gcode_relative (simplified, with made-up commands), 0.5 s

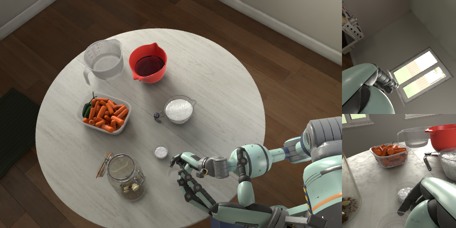R 496 -294 50, 59 26 -76, 41 -91 0, 35, tips 15 11 125, 15 78 125, 6 44 65, -10 42 58. L 404 -66 731, 31 -95 6, -95 -31 3, 96, tips 15 12 123, 21 -106 124, 4 -106 125, -13 -107 122. Camera 454 151 1324, 4 -49 -87, -100 3 -6

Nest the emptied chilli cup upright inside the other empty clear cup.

T1 G91 G1 X0.3 Y0.3 Z-7.7 A0.0 B0.0 C0.0 S20.4
T2 G91 G1 X0.1 Y0.0 Z0.0
